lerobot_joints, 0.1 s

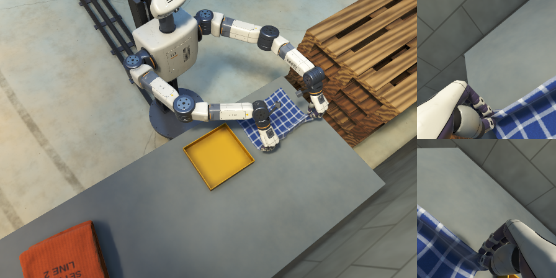R joints 93 0 -87 47 61 -73 57, 743 22 875, -1 0 -100, 99 -10 -1, 0, tips 15 40 125, 21 53 126, 4 50 126, -13 47 122, -28 49 109. L joints 90 31 -80 45 78 -61 9, 785 310 874, -1 0 -100, -100 9 1, 0, tips 15 -36 125, 20 -50 125, 4 -52 125, -13 -47 122, -28 -49 110. Torso joints 529. Base. Camera 881 -526 2006, -28 29 -91, 68 73 2
{"right_j1.pos": 93.1, "right_j2.pos": -0.1, "right_j3.pos": -87.4, "right_j4.pos": 47.3, "right_j5.pos": 60.8, "right_j6.pos": -72.8, "right_j7.pos": 56.8, "right_grip.pos": 0, "right_thumb_x.pos": 15.2, "right_thumb_y.pos": 39.6, "right_thumb_z.pos": 125.1, "right_index_x.pos": 20.8, "right_index_y.pos": 53.3, "right_index_z.pos": 126.0, "right_middle_x.pos": 4.4, "right_middle_y.pos": 49.9, "right_middle_z.pos": 126.5, "right_ring_x.pos": -12.8, "right_ring_y.pos": 47.2, "right_ring_z.pos": 122.0, "right_little_x.pos": -27.9, "right_little_y.pos": 49.4, "right_little_z.pos": 109.2, "left_j1.pos": 90.2, "left_j2.pos": 31.4, "left_j3.pos": -80.4, "left_j4.pos": 44.8, "left_j5.pos": 77.8, "left_j6.pos": -61.0, "left_j7.pos": 8.7, "left_grip.pos": 0, "left_thumb_x.pos": 15.2, "left_thumb_y.pos": -36.1, "left_thumb_z.pos": 125.4, "left_index_x.pos": 20.1, "left_index_y.pos": -49.7, "left_index_z.pos": 125.2, "left_middle_x.pos": 3.6, "left_middle_y.pos": -52.2, "left_middle_z.pos": 125.0, "left_ring_x.pos": -12.7, "left_ring_y.pos": -47.4, "left_ring_z.pos": 121.8, "left_little_x.pos": -27.6, "left_little_y.pos": -49.2, "left_little_z.pos": 109.5, "t1.pos": 528.7, "forward.pos": 0.0, "left.pos": 0.0, "turn_left.pos": 0.0}

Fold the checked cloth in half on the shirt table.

{"right_j1.pos": 94.3, "right_j2.pos": 1.6, "right_j3.pos": -87.3, "right_j4.pos": 52.3, "right_j5.pos": 61.2, "right_j6.pos": -75.3, "right_j7.pos": 59.4, "right_grip.pos": 0, "right_thumb_x.pos": 16.8, "right_thumb_y.pos": 59.0, "right_thumb_z.pos": 117.7, "right_index_x.pos": 20.1, "right_index_y.pos": 43.3, "right_index_z.pos": 121.6, "right_middle_x.pos": 4.8, "right_middle_y.pos": 42.7, "right_middle_z.pos": 122.9, "right_ring_x.pos": -12.8, "right_ring_y.pos": 47.6, "right_ring_z.pos": 122.0, "right_little_x.pos": -27.9, "right_little_y.pos": 49.6, "right_little_z.pos": 109.1, "left_j1.pos": 90.8, "left_j2.pos": 35.1, "left_j3.pos": -80.1, "left_j4.pos": 50.9, "left_j5.pos": 77.4, "left_j6.pos": -62.5, "left_j7.pos": 11.2, "left_grip.pos": 0, "left_thumb_x.pos": 17.4, "left_thumb_y.pos": -58.2, "left_thumb_z.pos": 117.2, "left_index_x.pos": 19.7, "left_index_y.pos": -40.9, "left_index_z.pos": 121.1, "left_middle_x.pos": 4.1, "left_middle_y.pos": -47.6, "left_middle_z.pos": 123.0, "left_ring_x.pos": -12.7, "left_ring_y.pos": -47.3, "left_ring_z.pos": 121.8, "left_little_x.pos": -27.7, "left_little_y.pos": -49.5, "left_little_z.pos": 109.5, "t1.pos": 528.8, "forward.pos": 0.0, "left.pos": 0.0, "turn_left.pos": 0.0}
